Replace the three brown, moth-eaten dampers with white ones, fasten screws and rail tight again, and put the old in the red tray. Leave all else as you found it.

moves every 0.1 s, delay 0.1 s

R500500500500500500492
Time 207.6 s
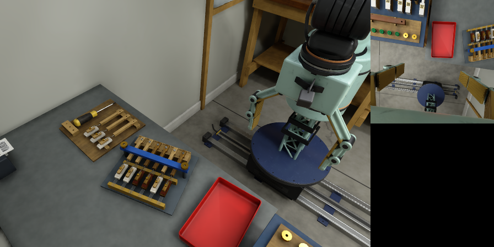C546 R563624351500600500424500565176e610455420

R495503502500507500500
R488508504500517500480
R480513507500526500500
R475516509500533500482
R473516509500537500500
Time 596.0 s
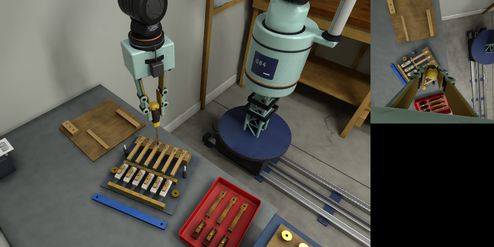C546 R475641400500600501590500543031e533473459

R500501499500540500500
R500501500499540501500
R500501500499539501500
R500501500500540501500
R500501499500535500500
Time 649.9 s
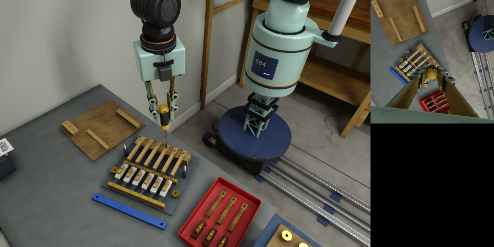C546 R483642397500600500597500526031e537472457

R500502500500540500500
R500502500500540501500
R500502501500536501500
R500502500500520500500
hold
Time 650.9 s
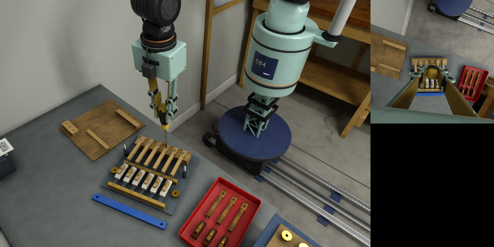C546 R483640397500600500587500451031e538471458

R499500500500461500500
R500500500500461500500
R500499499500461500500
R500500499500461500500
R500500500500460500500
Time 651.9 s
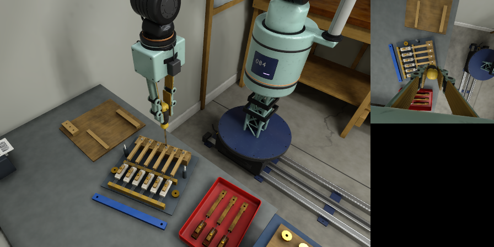C546 R483640397500600500557500582031e538471458

R500500500500460500500
R500499500500460500500
R500499499500460500500
R500500499500460500500
R501500500500460500500
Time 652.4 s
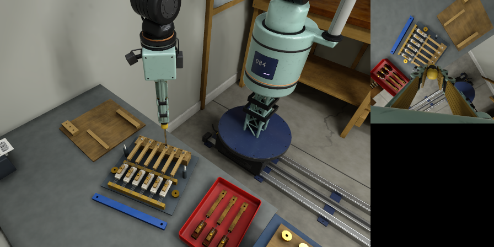C546 R483640397500600500484500599031e538471458

R501500500500461500500
R500499500500460500500
R500500500500460500500
R500500500500461500500
R500500500500460500500
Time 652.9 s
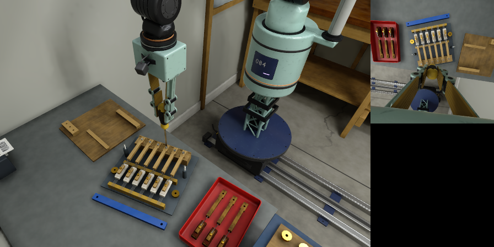C546 R483640397500600500419500559031e538471457

R501500500500460500500
R501500500500460500500
R500499501500460500500
R500499501500461500500
R500500500500461500500
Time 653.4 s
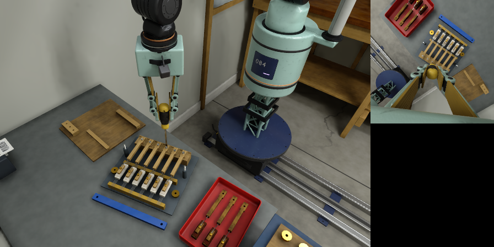C546 R483640397500600500401500485031e538470458

R500500500500460500500
R500500500500460500500
R500500501500461500500
R500500501500461500500
R500499500500464500500
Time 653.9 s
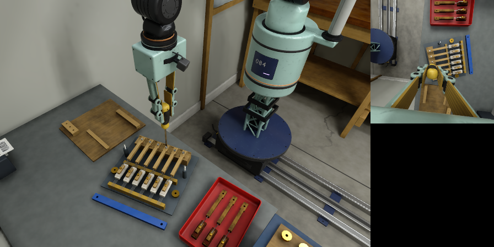C546 R483640397500600500439500421031e538470458

R500499500500479500500
R500500500500494500500
hold
hold
R500501500
R500503500500499500500
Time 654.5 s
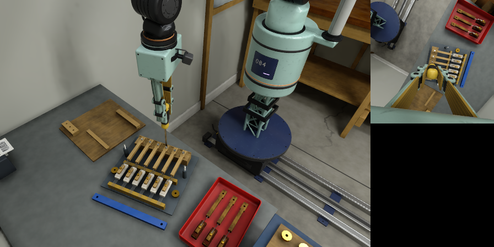C546 R483640397500600500469500405031e538470458

R500505500
R500506500500503500500
R500504500499517500500
R500502500500532500500
R500502499500538500500
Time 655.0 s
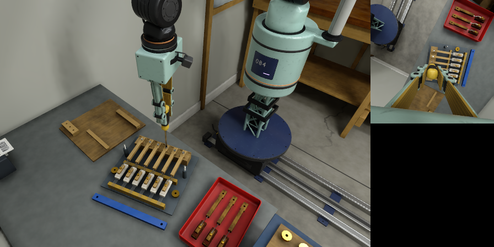C546 R483642397500600500459500409031e538471457

R500502499500539500500
R500502500500540500500
R500502500500540500500
R500502500500540500500
R500502500500540500500
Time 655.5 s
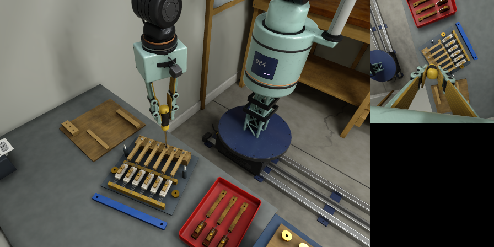C546 R483642397500600500408500461031e538471457

R500502500500540500500
R500502500500541500500
R500502500499541500500
R499502500499533500500
R500502500500517500500
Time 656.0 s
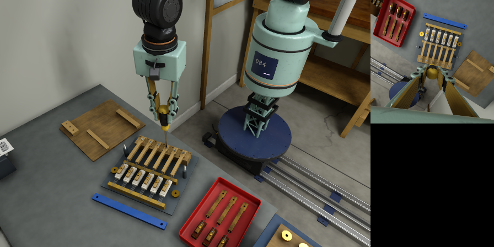C546 R483642397499600500406499534031e538471457

R500502500500506500500
hold
hold
R500501500500498500500
R500500500500495500500
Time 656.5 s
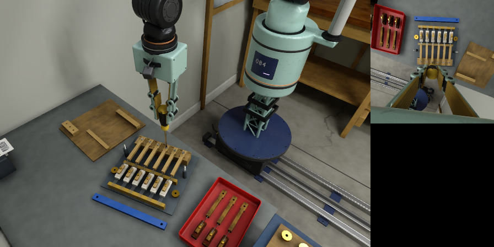C546 R483642397500600500411500546031e538471457

R500497500500496500500
R500494500
hold
R500498500
hold
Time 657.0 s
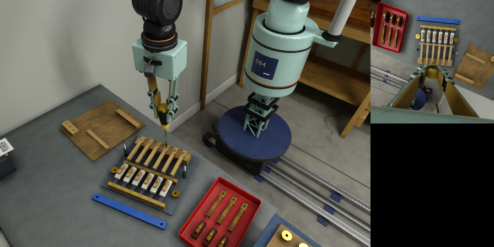C546 R483640397499600500409499542031e539471457

hold
R500495500500491500500
R500491500500482500500
R502490499500474500500
R504493498500468500500
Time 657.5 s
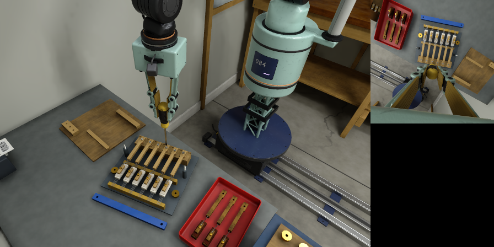C546 R483638397499600500404499529031e539469458

R506495498500466500500
R507496498500466500500
R508498497500465500500
R510499496501465499500
R510499496501465499500
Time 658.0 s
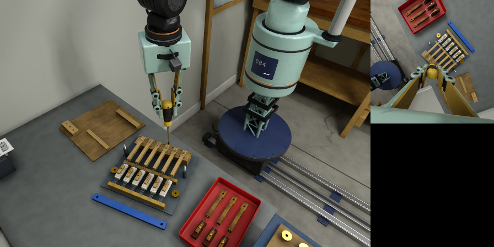C546 R486635395499600500406499465031e542467459

R510499496500465500500
R509499497499466500500
R510498497499466500500
R510499496500465499500
R510499496500465499500
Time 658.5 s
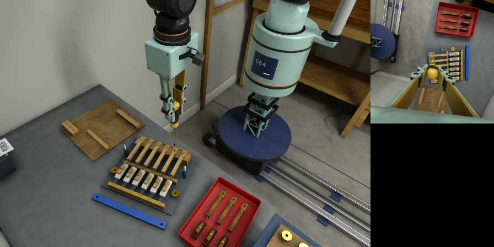C546 R492635394500600499449499414031e545466458

R509499496500465500500
R509499497500465500500
R508500497500465500500
R507502497500466500500
R506503498500465499500
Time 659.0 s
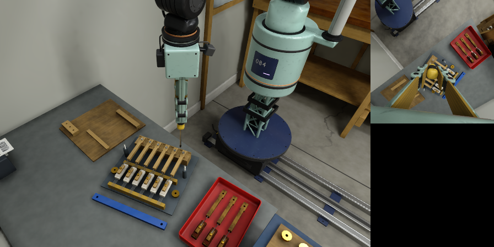C546 R497635391500600500515500401031e548466457

R504506499500466500500
R502508499500474500500
R501507499500482500500
R500504500500491500500
hold
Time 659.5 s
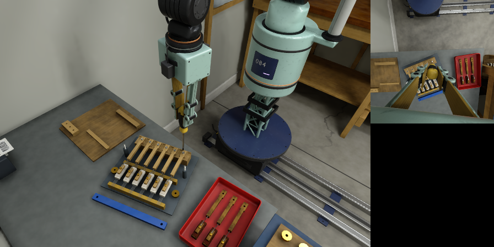C546 R499638391500600500564500423031e548467455

hold
R500500500500500500500
R500500500500499500500
hold
hold
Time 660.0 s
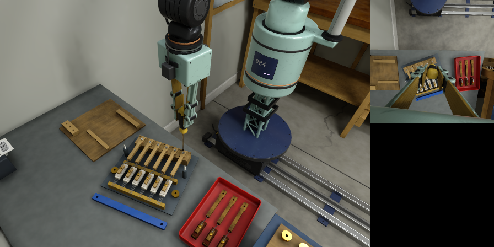C546 R499638391500600500566500425031e548467454

hold
R501502500
R501505500
R501507500
R500506500500503500500
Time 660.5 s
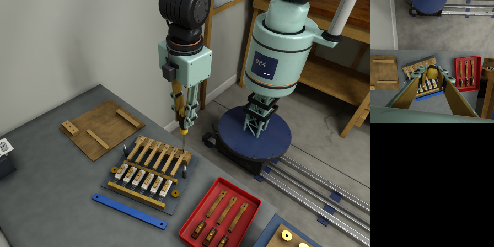C546 R499640391500600500566500425031e547468454

R500504500500518500500
R500502500500533500500
R500502499500539500500
R500502499500540500500
R500502499500540500500
